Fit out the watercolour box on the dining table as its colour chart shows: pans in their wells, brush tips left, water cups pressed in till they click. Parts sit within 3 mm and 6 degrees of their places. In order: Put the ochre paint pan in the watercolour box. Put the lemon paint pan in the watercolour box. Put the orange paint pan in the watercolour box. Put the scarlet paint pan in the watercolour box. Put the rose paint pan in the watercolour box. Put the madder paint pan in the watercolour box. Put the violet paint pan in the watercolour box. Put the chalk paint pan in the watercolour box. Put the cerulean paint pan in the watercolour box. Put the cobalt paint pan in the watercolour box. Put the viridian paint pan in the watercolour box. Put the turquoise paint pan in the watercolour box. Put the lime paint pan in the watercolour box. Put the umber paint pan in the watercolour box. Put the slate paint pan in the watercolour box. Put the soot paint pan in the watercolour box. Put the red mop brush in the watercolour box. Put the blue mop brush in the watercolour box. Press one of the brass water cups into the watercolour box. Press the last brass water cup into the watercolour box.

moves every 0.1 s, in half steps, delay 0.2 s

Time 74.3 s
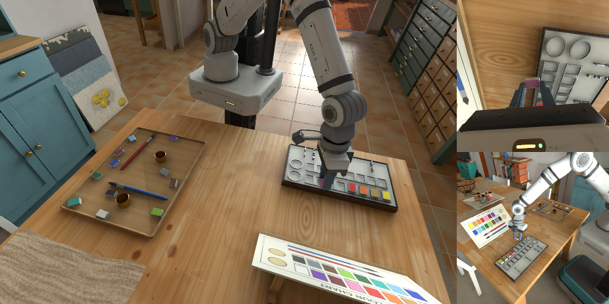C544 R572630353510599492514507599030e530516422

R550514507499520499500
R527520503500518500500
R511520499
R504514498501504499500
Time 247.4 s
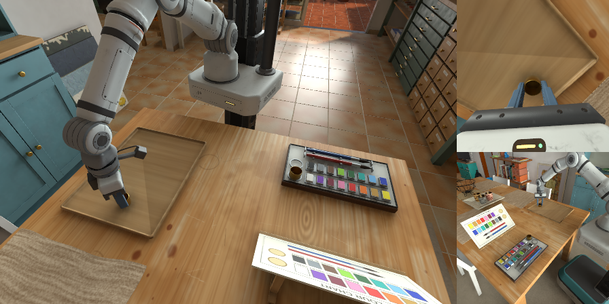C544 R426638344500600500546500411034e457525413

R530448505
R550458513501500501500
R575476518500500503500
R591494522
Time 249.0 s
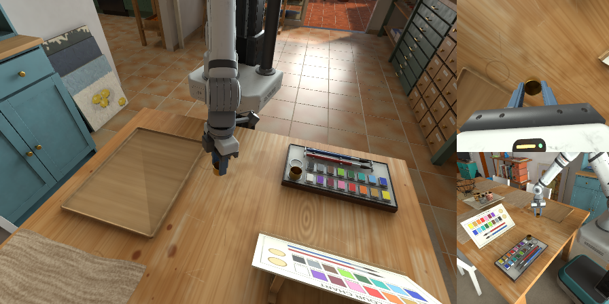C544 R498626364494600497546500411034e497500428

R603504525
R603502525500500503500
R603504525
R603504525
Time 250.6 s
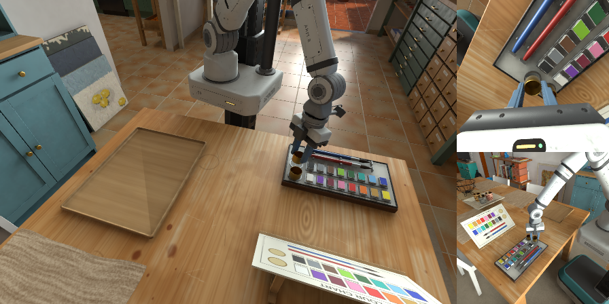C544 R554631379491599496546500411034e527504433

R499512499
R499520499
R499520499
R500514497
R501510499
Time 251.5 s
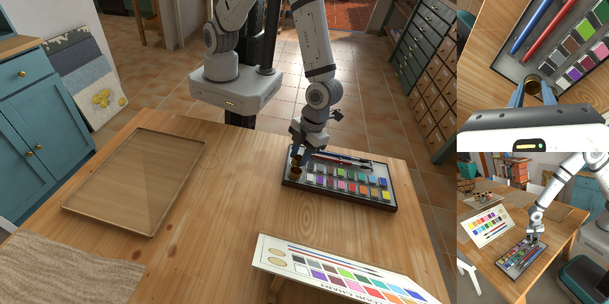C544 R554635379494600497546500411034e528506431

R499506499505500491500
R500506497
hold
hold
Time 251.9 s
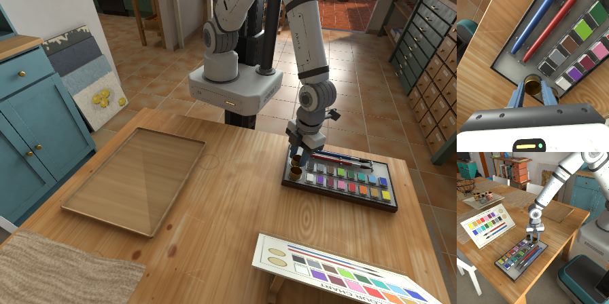C544 R554635379500600500546500411034e525506430

R500510497
R499514499
R499518499
R499522499
R499524499
R499528499
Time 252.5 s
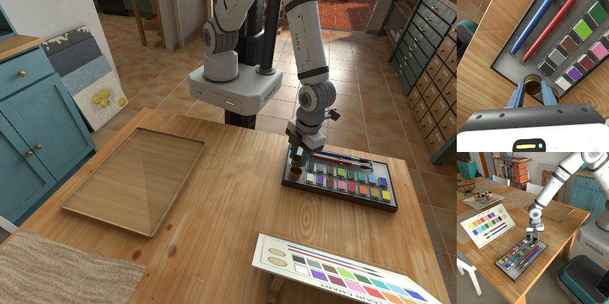C544 R554636379501600500546500411034e526506430

R500530500
R500532500
R499534499
hold
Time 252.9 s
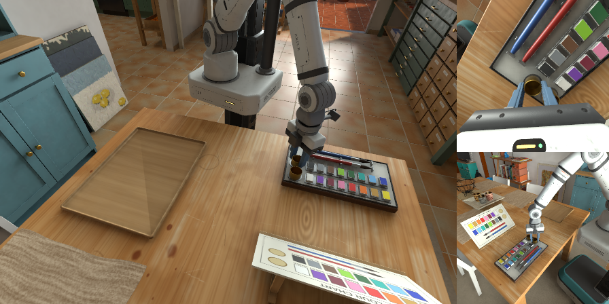C544 R554636379501600500546500411035e526506429

R499532499
hold
hold
R499524499
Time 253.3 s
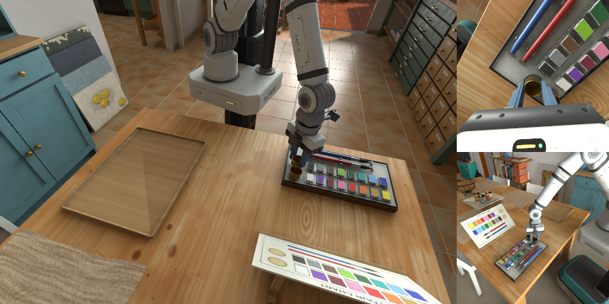C544 R554636379501600500546500411034e526507429

R499516499
R499512499
R499508499
R499506499
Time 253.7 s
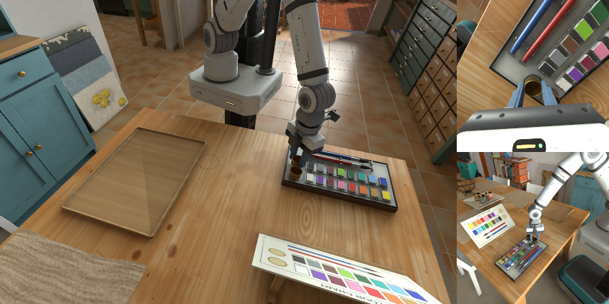C544 R554636379501600500546500411034e526506430

hold
hold
R499506499500500500510
R499506499500500500509
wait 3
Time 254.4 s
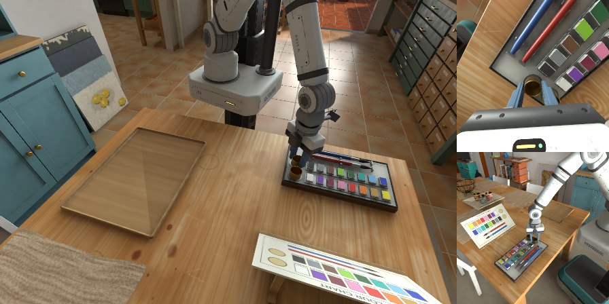C544 R554637379501600500546500411043e526506430

R501504499
R501500499
R501492499
R500480497
R500472497
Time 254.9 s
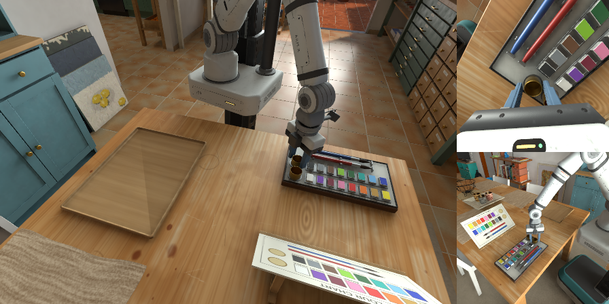C544 R554636379501600500546500411043e525506430

R500470497
R499476499
R499486499
hold
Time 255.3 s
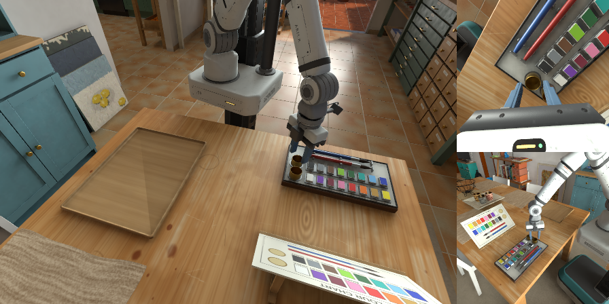C544 R554629379501600500546499411043e524502433

hold
R501504499
hold
R499498501501500501540
R493488507501500501540
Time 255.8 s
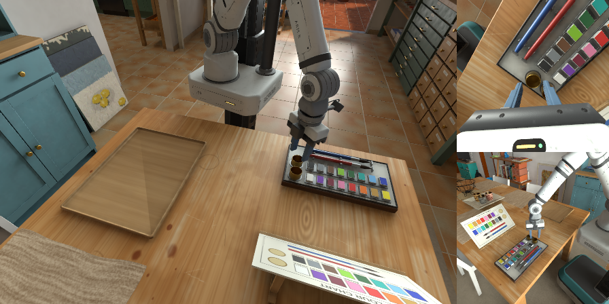C544 R554628379501600500546500411043e523502434

R487472518500500500540
R482456529500500500540
R477442538500500500540
R474436541500500500540
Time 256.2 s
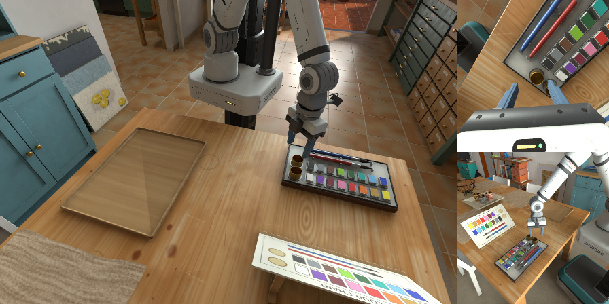C544 R551622383500600500546500411071e520497439

R473436543
R474440541
R479450532
R486464522
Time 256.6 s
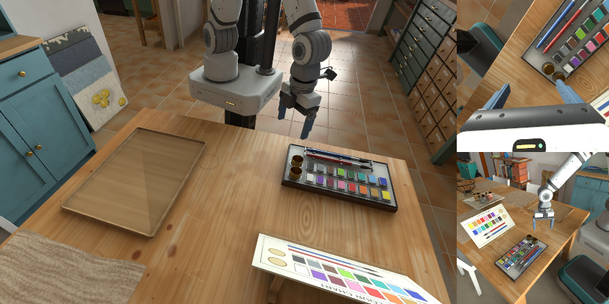C544 R546607393500600500546499411107e512487453

R492482512
R497496503
hold
hold
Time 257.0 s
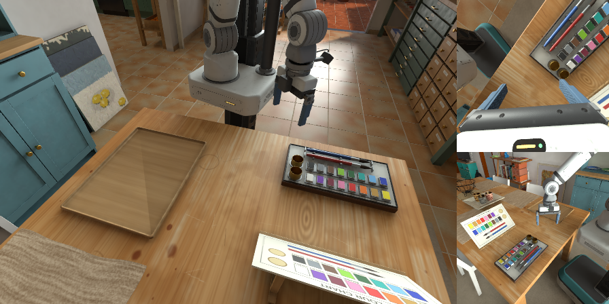C544 R544602396500600500546500411110e509485459

hold
hold
hold
hold
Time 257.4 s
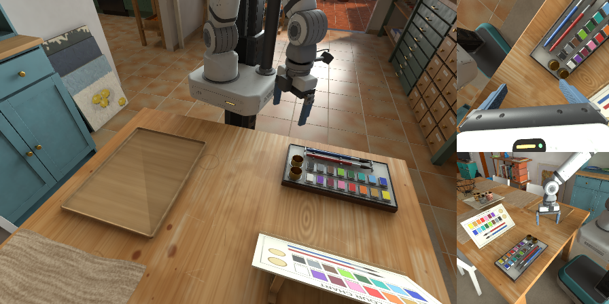C544 R544602396500600500546500411110e509485459

hold
hold
hold
hold
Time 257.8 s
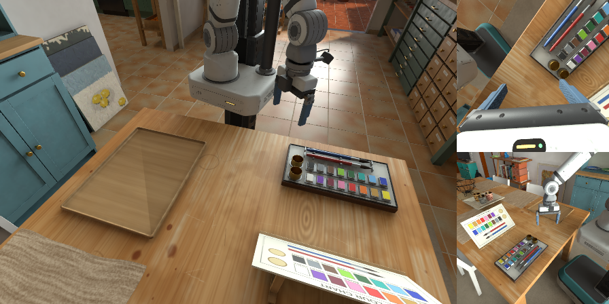C544 R544602396500600500546500411110e509485459

done
